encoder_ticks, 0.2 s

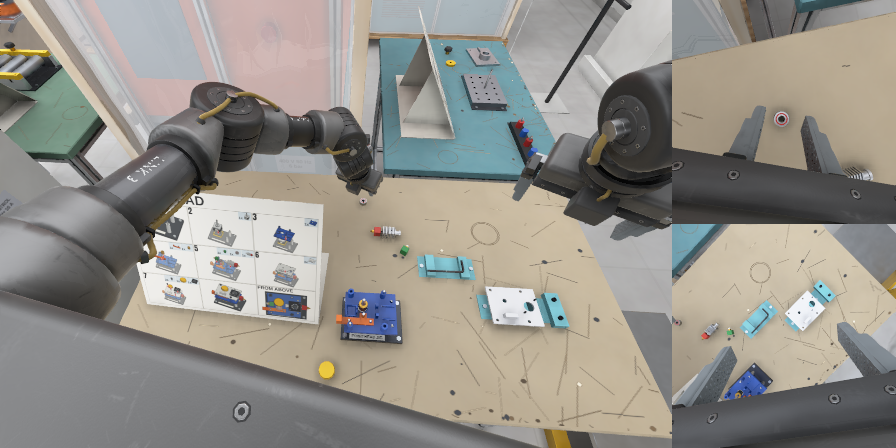R joints 139 19 -118 139 -71 10 43, 431 -219 1260, 35 -23 -91, -38 -92 8, 110. L joints 79 6 -113 57 -44 -12 -54, 697 84 928, 41 -11 -90, -27 -96 0, 40. Torso joints 890. Base. Head 14 55. Camera 120 18 1575, 55 14 -82, 25 -97 0
3629,2263,708,3631,1243,2162,2533,110,2944,2117,763,2694,1550,1908,1437,40,890,0,0,2048,2212,2675

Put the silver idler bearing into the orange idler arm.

3628,2264,708,3631,1243,2162,2532,110,2921,2100,754,2649,1571,1918,1419,40,890,0,0,2048,2212,2675
